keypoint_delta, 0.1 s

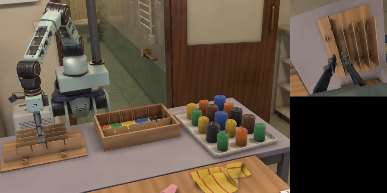R -457 699 1313, 0 100 0, -28 0 96, 22. Base. Camera 801, -2 39 92, 100 5 0

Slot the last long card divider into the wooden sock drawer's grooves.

R501505501 B500500500
